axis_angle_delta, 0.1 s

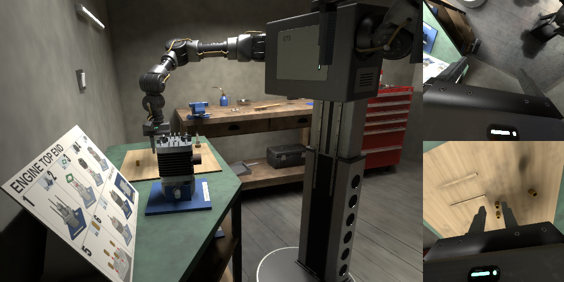R 529 -399 75, 0 0 -100, 91 -41 0, 35. L 485 407 427, 0 0 -100, 0 100 0, 110. Base. Camera 848 605 425, -48 -83 -30, -86 51 -4

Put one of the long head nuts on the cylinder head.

right position: -0.2 -1.6 -1.3; rotation: -0.34 -0.94 0.02 0.2
left position: 0.0 0.0 0.0
base: 0.0 0.0 0.0
